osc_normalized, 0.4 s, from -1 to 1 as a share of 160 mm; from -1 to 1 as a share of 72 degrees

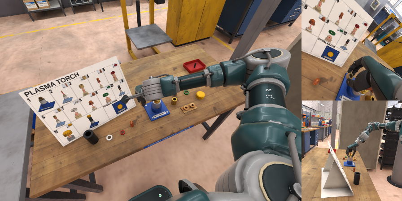R 504 -153 121, 0 0 -100, 100 -1 0, 15, tips 15 32 124, 24 62 126, 6 62 125, -10 41 56, -22 42 51. Base. Head -24 53. Camera 122 -34 659, 55 -24 -80, -40 -92 0

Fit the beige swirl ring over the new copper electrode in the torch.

[-0.015, -0.328, 0.329, 0.000, 0.000, 0.000, 0.99, 0.000, 0.000, 0.000, 0.000, 0.000, 0.000, 0.000, 0.000, 0.000, 0.002, 0.011, -0.005, 0.000, 0.000, 0.000, 0.000, 0.000, 0.000, 0.000, 0.000]
